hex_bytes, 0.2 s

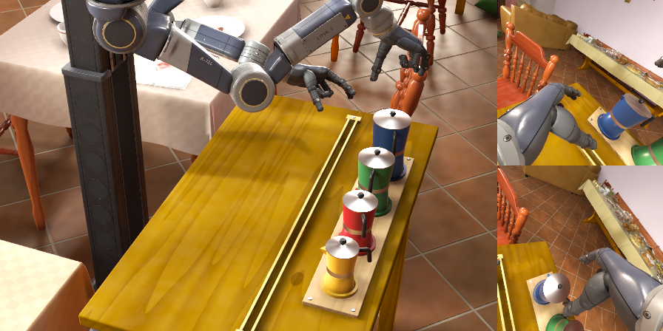R 342 873 1574, 0 100 0, 95 0 31, 96, tips 15 -10 123, 24 102 126, 6 105 126, -10 41 66, -21 39 60. L 222 1032 1718, 56 48 -68, -77 0 -63, 95, tips 15 8 124, 23 -102 126, 6 -102 126, -10 -40 66, -21 -39 59. Base. Camera 1159, 0 59 81, 100 0 0

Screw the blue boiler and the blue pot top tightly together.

done
